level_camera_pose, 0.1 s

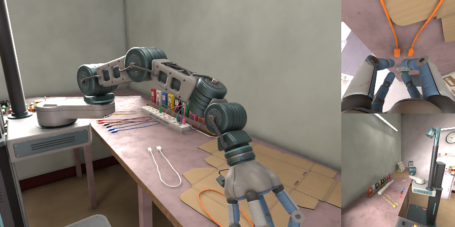R 194 358 323, 27 77 -57, 87 -45 -19, 31, tips 0 -25 157, 25 0 157, 0 25 157, -25 0 157. Base. Camera 416, 0 30 95, 100 -1 0
R548590331527577443587455481031t500500500i500500500m500500500r500500500 B500500500

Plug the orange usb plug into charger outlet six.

R548593331531568433584448487031t500500499r501500499
